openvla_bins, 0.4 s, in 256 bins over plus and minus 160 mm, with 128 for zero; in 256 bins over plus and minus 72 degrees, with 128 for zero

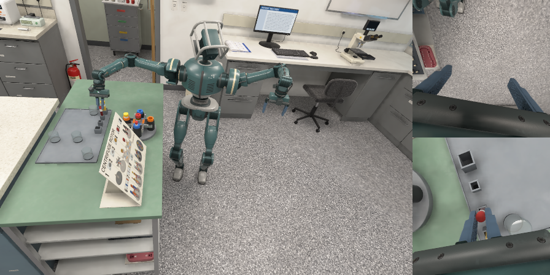R -700 -199 1514, -11 92 37, -99 -7 -11, 16. L 412 -156 1408, -13 75 65, 99 16 1, 110. Base. Camera 1034, 13 -75 -65

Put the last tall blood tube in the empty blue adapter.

133 105 107 128 128 128 1 128 128 128 128 128 128 255 128 128 128
